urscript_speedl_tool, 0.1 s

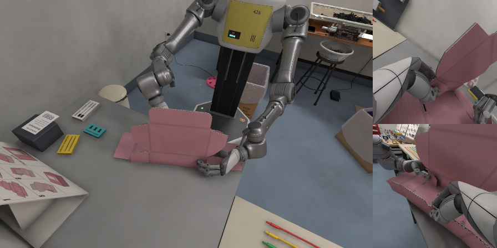R -2 635 541, 41 90 12, 20 4 -98, 0, tips 17 43 133, 23 58 135, 7 56 134, -12 51 130. L 97 635 398, -94 23 25, 27 5 96, 11, tips 18 -42 130, 24 -69 134, 7 -69 133, -11 -70 132. Base. Camera 1484, 5 74 67, 100 -6 0

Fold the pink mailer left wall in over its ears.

speedl(in_tool([0.000, 0.000, 0.000, 0.00, 0.00, 0.00]), a=5) # right
rq_move(255) # right
set_thumb([0.000, 0.000, 0.000]) # right
set_index([0.000, 0.000, 0.000]) # right
set_middle([0.000, 0.000, 0.000]) # right
set_ring([0.000, 0.000, 0.000]) # right
speedl(in_tool([-0.011, 0.031, -0.046, 0.00, 0.00, 0.00]), a=5) # left
rq_move(164) # left
set_thumb([-0.011, 0.063, 0.013]) # left
set_index([0.001, -0.063, 0.004]) # left
set_middle([-0.005, -0.054, 0.009]) # left
set_ring([0.000, -0.036, 0.000]) # left
set_base([0.000, 0.000, 0.00])
